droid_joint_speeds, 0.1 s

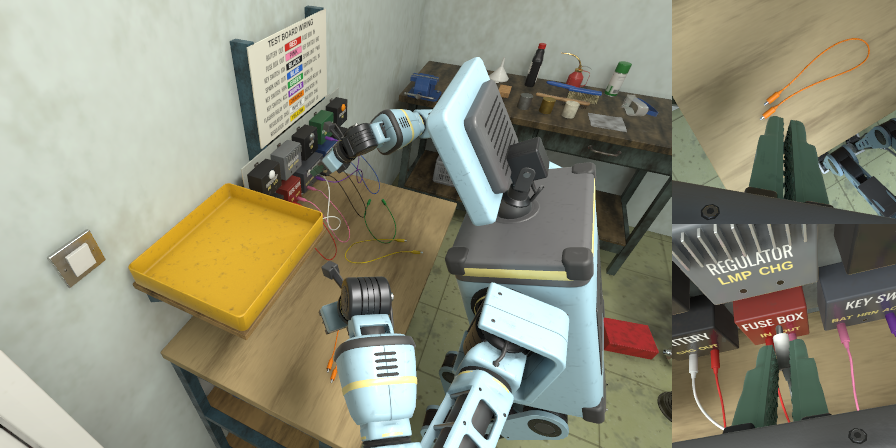R joints 129 32 -93 94 62 -73 65, 664 -145 295, 72 2 -70, 3 -100 1, 11. L joints 118 87 -64 140 -74 83 -164, 352 299 276, 34 -28 -90, -64 -77 0, 4. Torso joints 427. Base. Camera 143 738 981, 34 -67 -66, -89 -46 1

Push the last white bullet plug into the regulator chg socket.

[0.00, 0.00, 0.00, 0.00, 0.00, 0.00, 0.00, 1.00, 0.00, 0.00, 0.00, 0.00, 0.00, 0.00, 0.00, 0.94, 0.000, 0.000, 0.000, 0.00]
